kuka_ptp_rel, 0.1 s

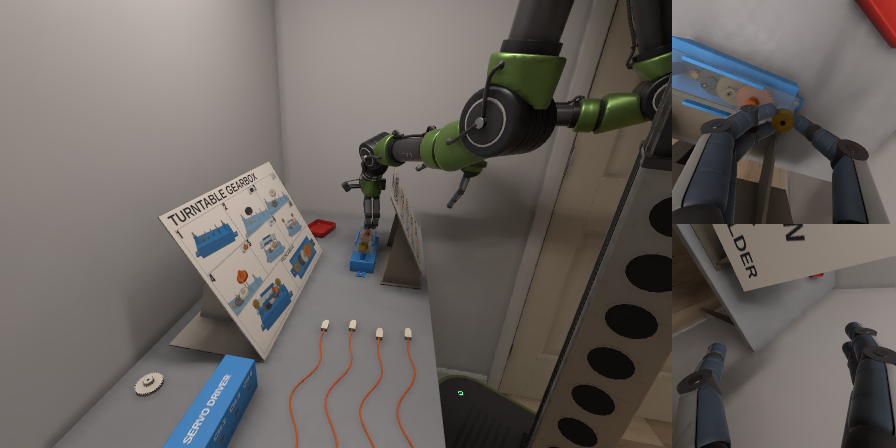R joints -15 -31 120 0 -83 0, 356 -147 182, 68 19 -71, 68 18 71, 126, tips 0 -75 146, 12 74 147, -12 74 147. L joints -21 -1 81 21 -45 148, 469 40 84, -1 0 -100, 72 -69 -1, 18, tips 0 18 145, 12 -17 146, -12 -17 146. Torso joints 837. Base. Camera -22 749 443, 61 -69 -39, -75 -66 1

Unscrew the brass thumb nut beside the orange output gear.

L: PTP_REL {A1 1.19, A2 1.49, A3 -1.70, A4 4.27, A5 -6.55, A6 -11.76}
L: GRIP(24.5)
L: SET_thumb({thumb_x 0.0, thumb_y 1.8, thumb_z 0.0})
L: SET_index({index_x 0.0, index_y -1.7, index_z 0.0})
L: SET_middle({middle_x 0.0, middle_y -2.4, middle_z -0.1})
